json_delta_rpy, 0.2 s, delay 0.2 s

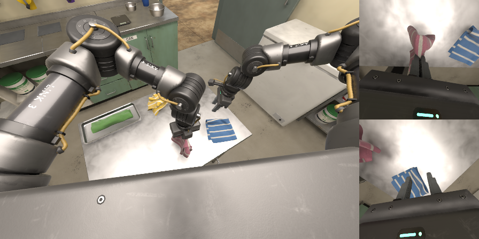R 488 -239 986, 9 21 -97, 96 -27 3, 39. L 331 -52 998, 0 -1 -100, 20 -98 1, 3. Base. Head -7 60. Camera 113 -2 1536, 50 -6 -87, -12 -99 0

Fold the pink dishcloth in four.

{"right": {"position": {"x": 0.3, "y": 0.6, "z": -0.1}}, "left": {"position": {"x": -7.6, "y": 19.9, "z": -10.6}, "rotation": {"roll": -1.5, "pitch": -0.3, "yaw": 2.7}, "grip": 0.04}}
